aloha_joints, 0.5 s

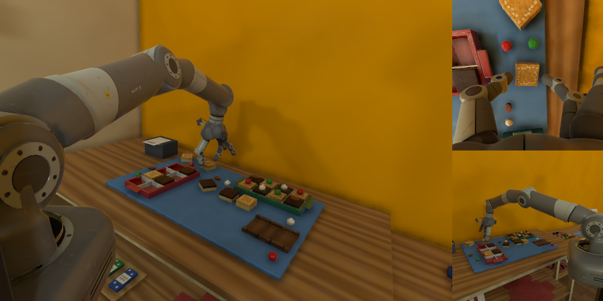R joints 15 70 -22 40 8 80 -8, 802 -268 58, 15 9 -99, 67 -74 3, 58, tips 0 -42 176, 30 124 157, 0 40 178, -30 124 157. Torso joints 710. Base. Camera -200 -232 437, 94 -10 -32, -8 -99 9
[0.265, 1.222, -0.387, 0.702, 0.144, 1.403, -0.145, 0.38, 0.000, -0.042, 0.176, 0.030, 0.124, 0.157, 0.000, 0.040, 0.178, -0.030, 0.124, 0.157, 0.710, 0.000, 0.000, 0.000]

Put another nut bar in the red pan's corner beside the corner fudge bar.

[0.267, 1.233, -0.380, 0.709, 0.157, 1.377, -0.137, 0.38, 0.000, -0.042, 0.176, 0.030, 0.124, 0.157, 0.000, 0.040, 0.178, -0.030, 0.124, 0.157, 0.710, 0.000, 0.000, 0.000]
